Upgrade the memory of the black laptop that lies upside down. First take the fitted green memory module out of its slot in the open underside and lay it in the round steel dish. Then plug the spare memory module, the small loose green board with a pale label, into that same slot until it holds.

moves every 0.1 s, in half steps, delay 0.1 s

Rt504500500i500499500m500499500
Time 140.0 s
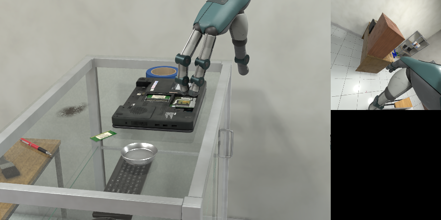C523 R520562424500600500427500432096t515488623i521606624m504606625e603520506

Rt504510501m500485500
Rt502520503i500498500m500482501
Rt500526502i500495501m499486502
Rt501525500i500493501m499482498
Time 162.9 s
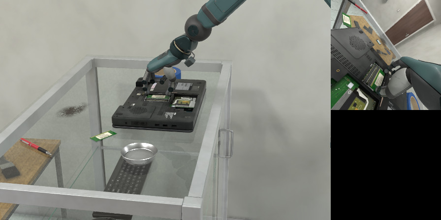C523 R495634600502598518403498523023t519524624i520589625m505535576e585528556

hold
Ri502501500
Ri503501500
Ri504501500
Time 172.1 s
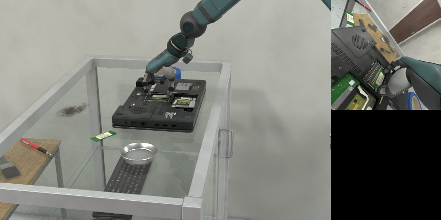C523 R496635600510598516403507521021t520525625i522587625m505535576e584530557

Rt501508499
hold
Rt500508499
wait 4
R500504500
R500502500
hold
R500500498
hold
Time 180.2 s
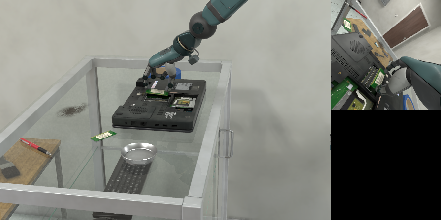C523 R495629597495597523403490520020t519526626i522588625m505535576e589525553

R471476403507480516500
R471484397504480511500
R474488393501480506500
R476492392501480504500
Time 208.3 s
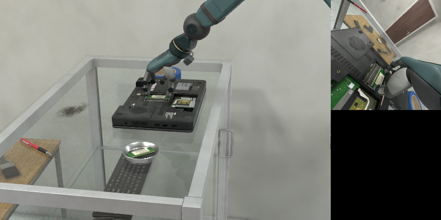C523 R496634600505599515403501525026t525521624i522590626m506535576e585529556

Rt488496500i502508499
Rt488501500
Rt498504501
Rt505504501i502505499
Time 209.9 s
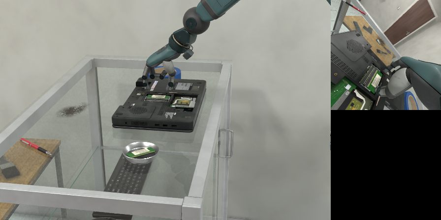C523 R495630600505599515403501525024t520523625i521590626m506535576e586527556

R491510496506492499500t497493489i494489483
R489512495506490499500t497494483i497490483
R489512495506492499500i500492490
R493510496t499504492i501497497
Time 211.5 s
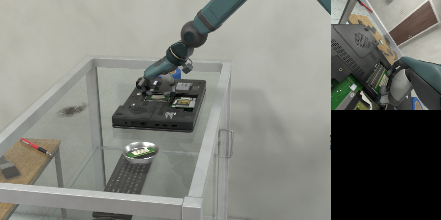C523 R493639599504598520402500519021t516522606i517572608m506544575e581531557

R500508498
hold
Rt501500501
hold
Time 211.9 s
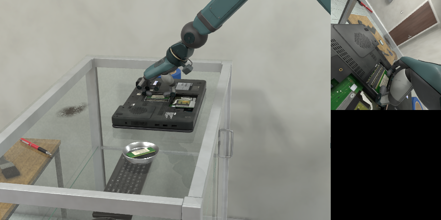C523 R493639599503598520402499519021t516522606i517571607m506544575e581531557

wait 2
R500510500
Ri500501501
R500514500t501501500
Ri500501502
R502516500
R502518500t501500501
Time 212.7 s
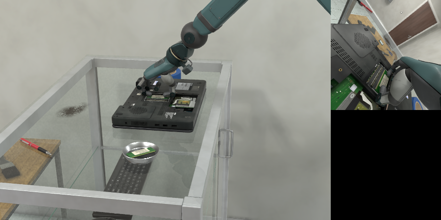C523 R493640599503598520402499519020t517522606i517571607m506544575e581532557

R502520499
R502522499
R502524499
R502526500i499502503
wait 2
R502528500
R502530500i499503503
R502532500t501500502
R502534500i499503504
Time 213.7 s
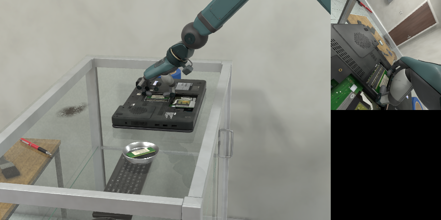C523 R493640599502598520402498519020t516522606i517571607m506544575e581532557

hold
Rt501499502
Ri499504504
hold
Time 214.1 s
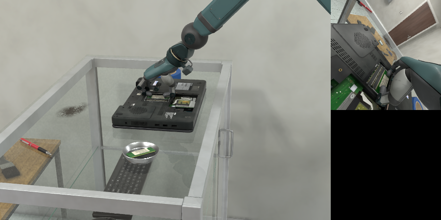C523 R493640599502598520402498519020t516522606i517571607m506544575e581532557

R502530499t501495502i498511503
R502518499t500485511i498525515
R502502499t500477518i498529519
R502494500t496475516i499526517
R501498506t499481508i501524508
R500494508t500481501i502518499
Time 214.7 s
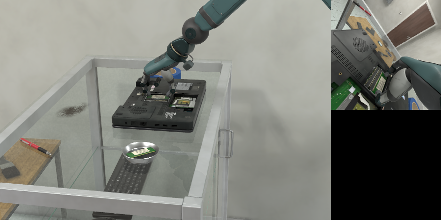C523 R493635598503598520402499519031t517515625i515578628m506544575e583530556

R501482504t498491499i500514498m500500499
R503482505t497495499i499510498m500500498
R500490502t499505499i499502499m500500497
Rt499506500i499496500m500500497
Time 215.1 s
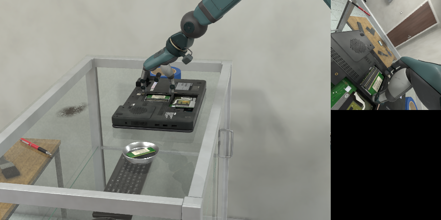C523 R493632599504598520402500519043t516508625i516589627m506544573e585529556

Rt499494500i499503499m500500502
R502496500t499497500i499502499m500500502
R502476499501500502500t500495500i500503500
R507452496501500504500t500494500i500505500
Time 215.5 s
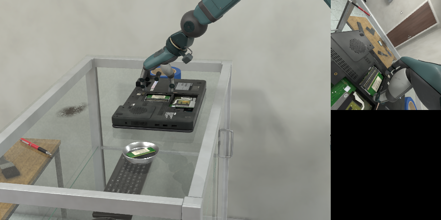C523 R493632599504598520402500519044t515507625i515589626m506544574e585528555

R521430489502504511500t500491500i500506500m500500501
R535420483504506517500i500505499
R546422480505508524500t500496499
R553434477506508528500
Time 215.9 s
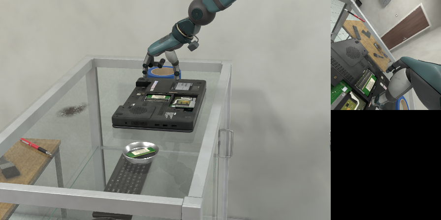C523 R497619597497598522403492521055t515499625i515595626m506544574e594521551

R549448477504508528500
R542462479503508523500
R532474485502506517500
R525484491501504513500
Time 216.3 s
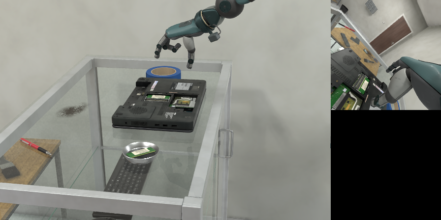C523 R506607593479595525407473526057t515498624i515596625m506544575e609514544

R514492495
R504498499
R500500500500500500500
hold
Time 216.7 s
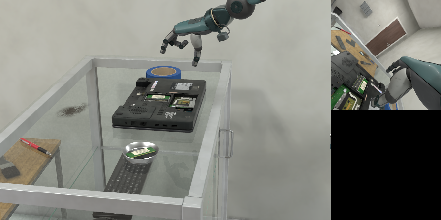C523 R509605591474593526409467527057t515498624i515596625m506544575e614513541

R500500500
hold
hold
hold
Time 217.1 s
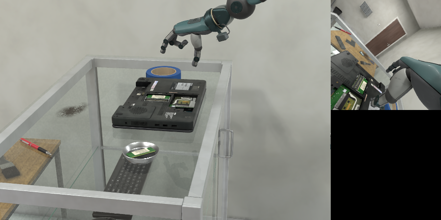C523 R509605591474593526410467527057t515498624i515596625m506544575e614513541

hold
hold
hold
hold
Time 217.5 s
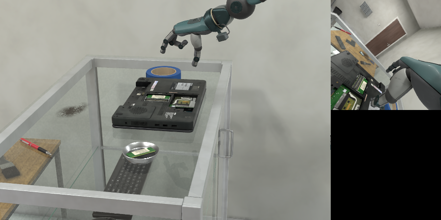C523 R509605591474593526410467527057t515498624i515596625m506544575e614513541

hold
hold
hold
hold
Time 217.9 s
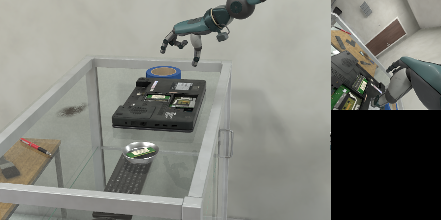C523 R509605591474593526410467527057t515498624i515596625m506544575e614513541

done
